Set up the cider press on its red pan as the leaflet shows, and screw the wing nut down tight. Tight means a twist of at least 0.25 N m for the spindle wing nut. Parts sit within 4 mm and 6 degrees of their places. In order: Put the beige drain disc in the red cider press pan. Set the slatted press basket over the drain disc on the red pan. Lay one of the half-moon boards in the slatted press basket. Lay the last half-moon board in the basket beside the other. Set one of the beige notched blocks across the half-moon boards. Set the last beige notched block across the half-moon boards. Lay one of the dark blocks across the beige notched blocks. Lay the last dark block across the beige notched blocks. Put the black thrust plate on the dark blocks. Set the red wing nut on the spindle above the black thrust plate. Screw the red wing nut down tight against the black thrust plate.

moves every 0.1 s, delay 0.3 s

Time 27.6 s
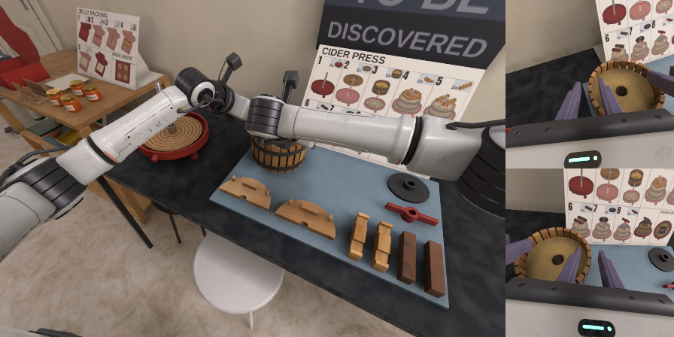C546 R539590374545561565582500443038e572537291 L507590397549561562579500438038e422565304 E512546

R501506501 L501506502
R501503501
L500501500
R500500500
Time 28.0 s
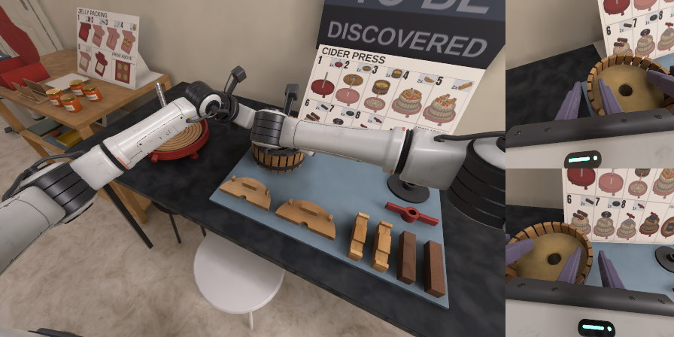C546 R541597376544561565583500444038e572541291 L509597399549562562579500438038e425567304 E512546

hold
L500500500
hold
hold
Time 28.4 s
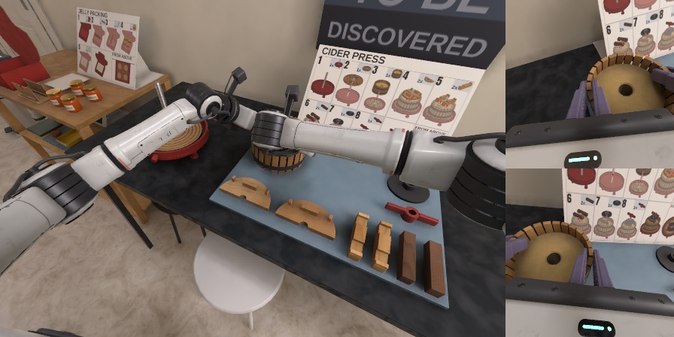C546 R541597376544561565583500444014e572542291 L509597399549562562579500438014e425568304 E512546

R500493500 L500493500
R501485500 L500485500
R503471500500499500500 L501470500
R505461500501498500500 L503459498501498500500
R508455501501495500500 L504455496501495499500
R512454503501492500500 L505453494501492499500
